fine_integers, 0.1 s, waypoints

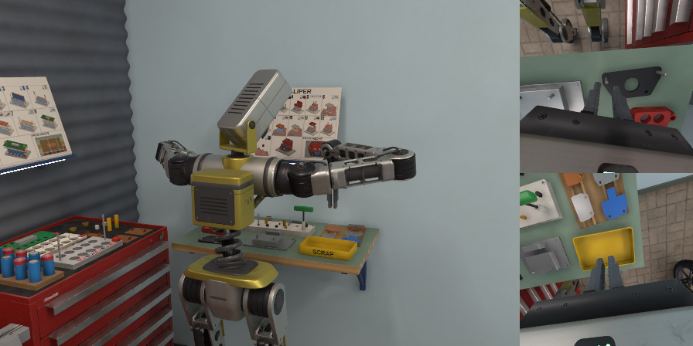R 322 -237 181, 14 1 -99, 4 -100 0, 9. L 259 158 69, -13 4 -99, 25 97 0, 22. Base. Camera -1371 -723 651, 89 41 -20, 41 -91 -1
32155,-23685,18126,-31284,-671,-2160,853,25860,15778,6888,-3796,-29790,-305,2154,0,0,0

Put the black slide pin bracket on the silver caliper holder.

32228,-23663,18185,-31300,-809,-2179,927,25231,16006,3778,-3870,-29781,-320,2233,32,0,-9
